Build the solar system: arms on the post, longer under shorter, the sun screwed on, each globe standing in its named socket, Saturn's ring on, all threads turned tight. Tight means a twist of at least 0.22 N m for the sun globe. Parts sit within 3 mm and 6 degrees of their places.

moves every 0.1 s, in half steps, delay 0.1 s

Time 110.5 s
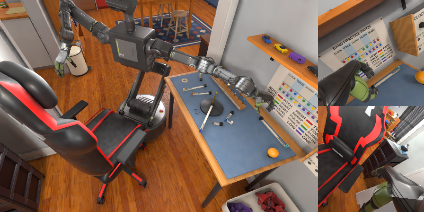C548 R349674489501600500457500410096t515488623i521606624m504606625r487607622l472604602e337607583 L645681405530594488406528481037t515479624i524427625m507427625r490460566l479461559e569650473

L543570518487496493500
L537562529484500496500
L533558536484502500500
L533556544483504502500
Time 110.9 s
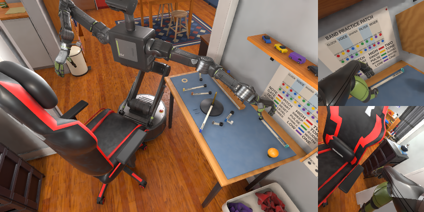C548 R349674489501600500457500410096t515488623i521606624m504606625r487607622l472604602e337606583 L654695409533592479407528475037t515479624i524427625m507427625r490460566l479461559e570659477

L536558557479508503500
L540558567476510505500
L537546562478510505500
L525540545483506504500
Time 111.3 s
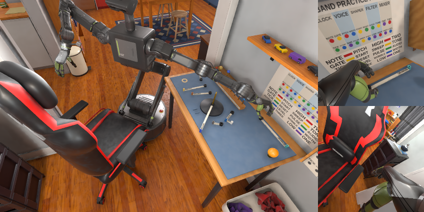C548 R349674489501600500457500410096t515488623i521606624m504606625r487607622l472604602e337606583 L662707421527589463405520477037t515479624i524427625m507427625r490460566l479461559e572672489

L510540521
L499536504
hold
hold
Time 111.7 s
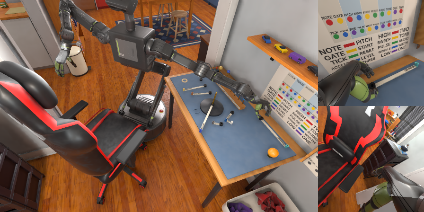C548 R349674489501600500457500410096t515488623i521606624m504606625r487607622l472604602e337606582 L665716425525587457404517478037t515479624i524427625m507427625r490460566l479461559e571675490

L498496500
L498498500
L498498500500502500500
hold
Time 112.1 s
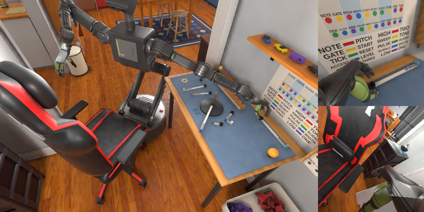C548 R349674489501600500457500410096t515488623i521606624m504606625r487607622l472604602e337606583 L665716425525587457404517478037t515479624i524427625m507427625r490460566l479461559e571675490

hold
L502516500t500498500i499501500m500501500
L507532504t500494499i499503499m499503499r500499498l500500499
L506524501t500495500i500505500m500505500r500499500l501500500
